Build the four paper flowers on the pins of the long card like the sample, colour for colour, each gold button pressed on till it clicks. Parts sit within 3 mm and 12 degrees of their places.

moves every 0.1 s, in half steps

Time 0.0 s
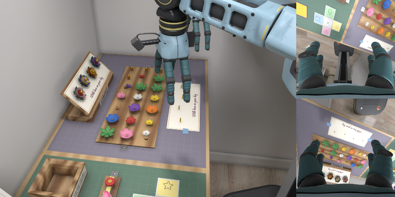C538 R539611477500600500521500402112t519434631i519566631m481566631r481434631e586589527 L511596388500600500479500598112t519566631i519434631m481434631r481566631e572554343

R504498498 L504498498
B504499500
B514498500
R499500498 B527495500
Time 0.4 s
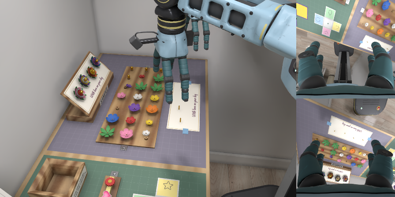C538 R537611477500600500521500402112t519434631i519566631m481566631r481434631e584589527 L509595388499600500479500598112t519566631i519434631m481434631r481566631e570554343

B538493500
B546492500
B548492500
B546492500
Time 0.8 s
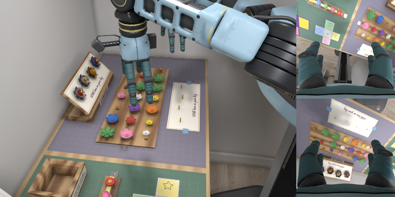C538 R515612476501600500521500402112t519434631i519566631m481566631r481434631e566588526 L487596387500600500479500598112t519566631i519434631m481434631r481566631e551554342

B539493500
B529495500
B515498500
hold
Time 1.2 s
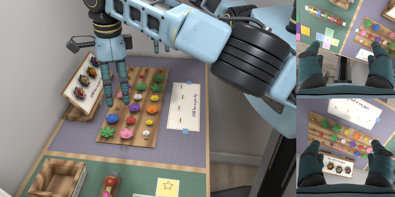C538 R505612475501600500521500402112t519434631i519566631m481566631r481434631e553589526 L477596387500600500479500598112t519566631i519434631m481434631r481566631e539554341

hold
hold
hold
hold
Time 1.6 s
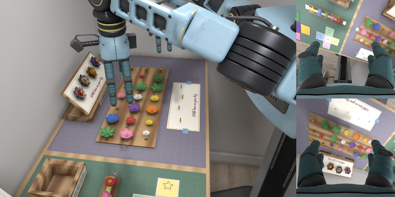C538 R506611475500600500521500402112t519434631i519566631m481566631r481434631e553589525 L478596387500600500479500598112t519566631i519434631m481434631r481566631e539554342

hold
hold
hold
hold
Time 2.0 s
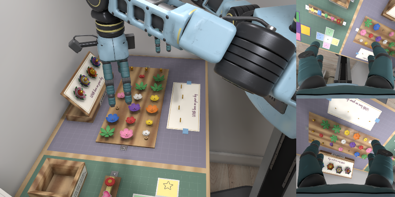C538 R506611475500600500521500402112t519434631i519566631m481566631r481434631e553589525 L478596387500600500479500598112t519566631i519434631m481434631r481566631e539554341

R502490499e500488500 L504490498e498494505
R502476499e500474500 L501478497e498480505
R502458499e500456500 L502458499e498464505
R504440498e500440500 L504442498e499452507
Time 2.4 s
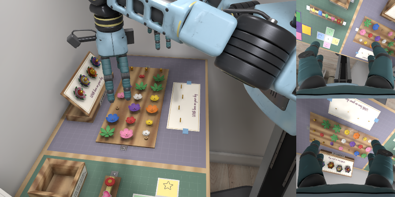C538 R506608475500600500521500402112t519434631i519566631m481566631r481434631e553586525 L478593387500600500479500598112t519566631i519434631m481434631r481566631e539551342

R504436498e500436500 L506436498e499448507
R504440498e500440500 L504440498e499448507
R501442497e500442500 L503442497e498448505
R501444497e500444500 L501446497e498448505
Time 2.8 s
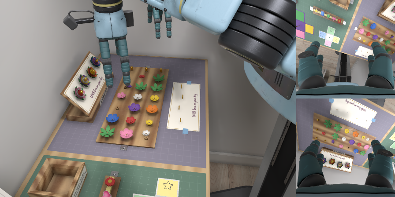C538 R506597475500600500521500402112t519434631i519566631m481566631r481434631e553576525 L478581387500600500479500598112t519566631i519434631m481434631r481566631e539542342

R502444499e500444500 L503446497e499448503
R504446498e500446500 L504446498e499448503
R504446498e500446500 L504446498e499448503
R504448498e500448500 L504448498e497448503
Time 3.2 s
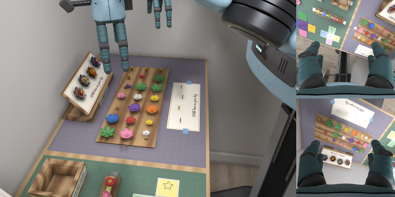C538 R506589475500600500521500402112t519434631i519566631m481566631r481434631e553567525 L478574387500600500479500598112t519566631i519434631m481434631r481566631e539533342

R504456498e500456500 L504458498e497450499
R504472498 L504472498e497466499
hold
hold
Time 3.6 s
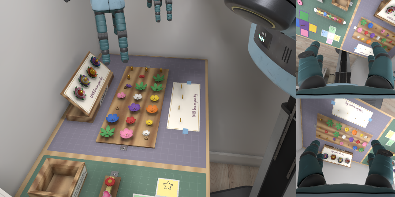C538 R506584475500600500521500402112t519434631i519566631m481566631r481434631e553561525 L478568387500600500479500598112t519566631i519434631m481434631r481566631e539527342

hold
hold
hold
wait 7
R498514501t500503500i500497500m500497500r500503500 L517500484
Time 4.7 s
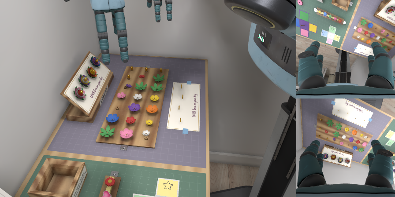C538 R506584475500600500521500402112t519434631i519566631m481566631r481434631e553561525 L478568387500600500479500598112t519566631i519434631m481434631r481566631e539527342

R493532503501498502500t500512500i500488500m500488500r500512500 L534500468
R486560508499496503500 L559498445
R481580512500496504500t500511500i500489500m500489500r500511500 L581498424
R478596514500494504500t500511499i500490499m500490499r500510499e518570497 L595498412
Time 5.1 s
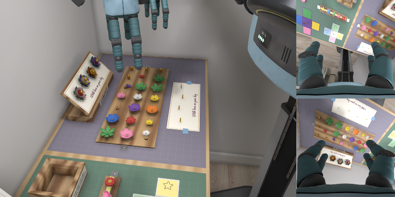C538 R503594477499600499523499403089t519448631i519553632m481553632r481447632e554568525 L487568378499600500479500598112t519566631i519434631m481434631r481566631e543523329

R477602516500494506500t500511497i500489499m500489499r500511499e528552499 L602498407
R477604518500494506500t500511491i500489494m500489494r500511494e533540501 L604498406
R475606519500494506500t500517483i500487487m500487487r500513487 L604498406
R474606520499494507500t500515484i500484483m500484483r500516483 L602500407
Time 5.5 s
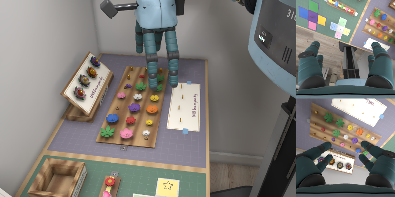C538 R498611480497600499527499404056t519466619i519538624m481538624r481462624e558577525 L503568363499600500479500598112t519566631i519434631m481434631r481566631e554521310

R474606520499494507500t500510489i500487485m500487485r500513485 L602500407e585512408
R474606520499494507500i500496494m500496494r500504494 L602500407e590518414
R474606520500494506500t500501498i500496495m500496495r500504495 L604500406
R475606517500494506500t500502499i500497499m500497499r500503499 L604500406
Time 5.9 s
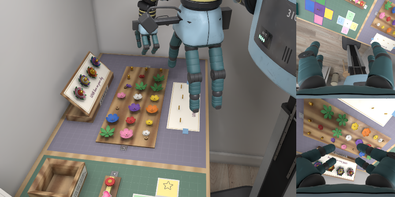C538 R493629483494600497530499405040t519473611i519529613m481529613r481471613e562581524 L519568348499600500479499598112t519566631i519434631m481434631r481566631e569524294

R475606517500494506500t500506497i500489495m500489495r500511495 L598500409
R473606518499496509500t500502499i500497499m500497499r500503499 L583498424
R473606518499494507500t500505498i500492496m500492496r500508496 L564498440
R471606519499494507500t500497501i500504500m500504500r500496500 L539498464
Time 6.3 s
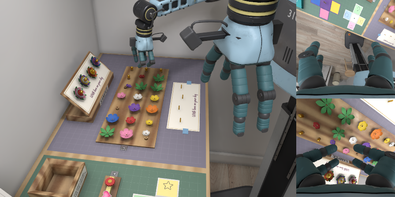C538 R489644486492600497532500405030t519477610i519523611m481523611r481477611e561582524 L531568337499600501479499598112t519566631i519434631m481434631r481566631e583532284

R472606521499494507500 L521500482
R472606521499494507500
R473604518499494507500t500498501
R478586514
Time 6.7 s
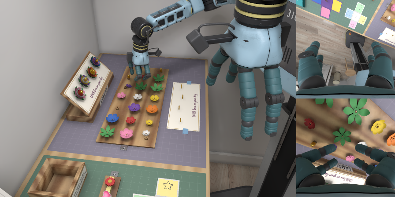C538 R484664489489599495536499407037t519474611i519526611m481526611r481474611e559589521 L533568335500600500479500598112t519566631i519434631m481434631r481566631e585534283

R483566511500496504500
R490538507
hold
hold
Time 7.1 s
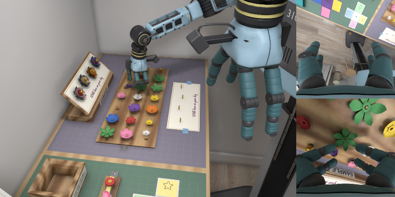C538 R482670490488599495537500407037t519473611i519526611m481526611r481474611e558594518 L533568335500600500479500598112t519566631i519434631m481434631r481566631e585534283

hold
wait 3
R504498500 L506498498
hold
hold
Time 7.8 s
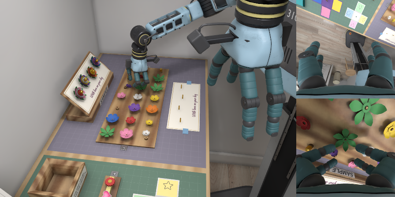C538 R482670490488599495537500407037t519473611i519526611m481526611r481474611e558594518 L534568335500600500479500598112t519566631i519434631m481434631r481566631e586534282

hold
R502498499
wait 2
R503506501505502487500
R501514502511502476500
R500520500511502476500
